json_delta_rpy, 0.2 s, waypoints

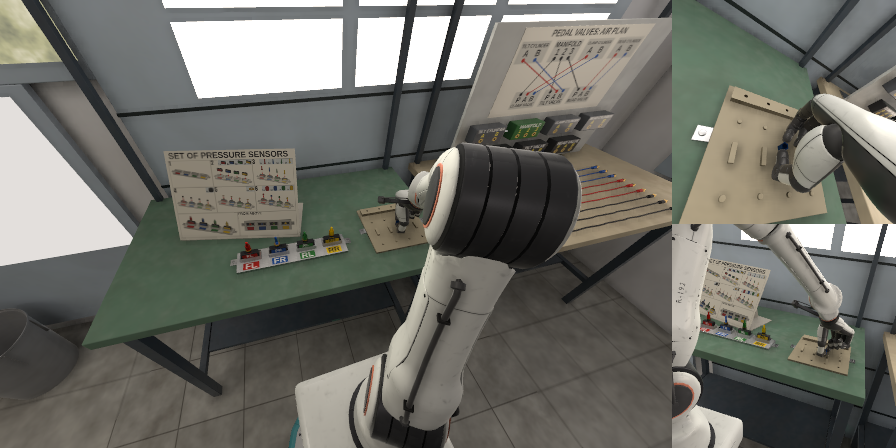R 559 -281 868, 1 0 -100, 91 -42 0, 6, tips 24 48 155, 25 87 156, 9 62 105, -14 57 94, -30 55 84. Base. Camera 19 131 1492, 68 -21 -70, -30 -95 0

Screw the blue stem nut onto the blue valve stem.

{"arm": {"grip": 0.01, "thumb": {"thumb_x": -0.1, "thumb_y": 2.6, "thumb_z": 0.0}, "index": {"index_x": 0.0, "index_y": -5.0, "index_z": 0.0}, "middle": {"middle_x": 0.4, "middle_y": -0.2, "middle_z": -0.5}, "ring": {"ring_x": -0.4, "ring_y": 0.1, "ring_z": 0.2}, "little": {"little_x": 0.4, "little_y": -0.1, "little_z": 0.1}}, "base": {"forward": 0.0, "left": 0.1, "turn_left": 0.0}}
